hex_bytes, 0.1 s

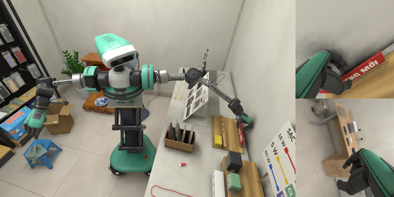R -594 612 493, -46 89 -9, 17 -1 -99, 19, tips 15 23 124, 15 71 126, 6 43 74, -10 40 66, -21 39 59. L 634 884 711, 0 100 2, -96 -1 29, 24, tips 15 -27 124, 24 -66 125, 6 -66 125, -10 -40 66, -21 -39 60. Base. Camera 1828, -3 63 77, 100 5 0

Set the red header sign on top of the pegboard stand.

800800800800800800CC08008008008008008008008008008008008008008008008067FC820800800800BE9800800800800800800800800800800800800800800800800800800
